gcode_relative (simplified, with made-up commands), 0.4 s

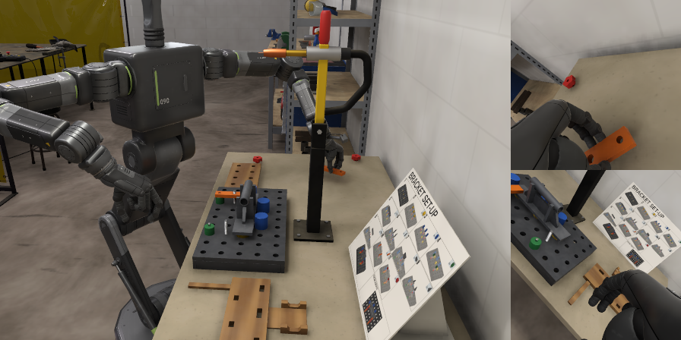R 377 -380 173, 0 0 -100, 64 77 0, 42, tips 15 18 124, 24 75 125, 6 75 125, -10 40 66, -22 39 59. L 379 529 7, 0 2 -100, -3 -100 -2, 21, tips 15 -28 124, 24 -64 126, 6 -64 125, -10 -40 59, -21 -40 54. Base. Camera 1176 -888 670, -60 70 -39, 76 65 0

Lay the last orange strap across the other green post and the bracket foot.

T1 G91 G1 X-0.1 Y-0.6 Z-0.2
T2 G91 G1 X-1.2 Y-103.6 Z29.9 A0.3 B0.1 C-23.3 S6.6
T2 M100 (ring) 0.1 -0.7 -1.3
T2 M100 (little) -0.3 -0.8 -1.7
